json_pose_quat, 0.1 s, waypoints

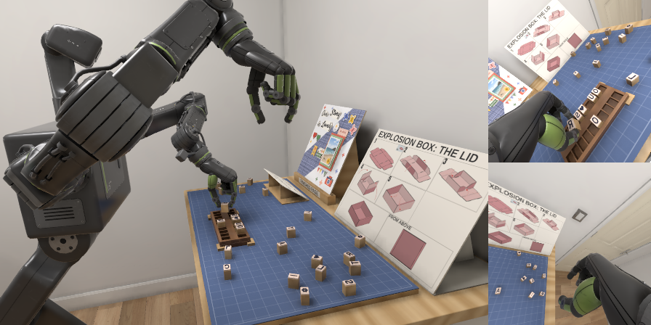R 486 -243 376, -1 0 -100, 94 -34 -1, 21, tips 15 22 124, 16 72 125, 6 44 74, -10 40 66, -22 39 60. L 379 78 88, 0 -1 -100, -98 21 0, 9, tips 15 -29 124, 16 -63 125, 7 -43 68, -10 -41 60, -22 -41 55. Base. Camera 386 -859 456, 6 96 -26, 99 -8 -7
{"right": {"position": [0.486, -0.243, 0.376], "rotation": [0.003, -0.820, -0.572, 0.002], "gripper": 0.021, "thumb": [0.015, 0.022, 0.124], "index": [0.016, 0.072, 0.125], "middle": [0.006, 0.044, 0.074], "ring": [-0.010, 0.040, 0.066], "little": [-0.022, 0.039, 0.060]}, "left": {"position": [0.379, 0.078, 0.088], "rotation": [0.004, 0.628, -0.778, 0.004], "gripper": 0.009, "thumb": [0.015, -0.029, 0.124], "index": [0.016, -0.063, 0.125], "middle": [0.007, -0.043, 0.068], "ring": [-0.010, -0.041, 0.060], "little": [-0.022, -0.041, 0.055]}, "base": [0.000, 0.000, 0.000]}

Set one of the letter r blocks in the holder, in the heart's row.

{"right": {"position": [0.486, -0.244, 0.376], "index": [0.015, 0.072, 0.125], "little": [-0.021, 0.039, 0.060]}, "left": {"position": [0.396, 0.124, 0.074], "rotation": [0.001, 0.751, -0.660, 0.001], "gripper": 0.000, "thumb": [0.016, -0.037, 0.122], "index": [0.017, -0.055, 0.123], "middle": [0.007, -0.044, 0.066], "ring": [-0.010, -0.042, 0.058], "little": [-0.022, -0.041, 0.053]}}
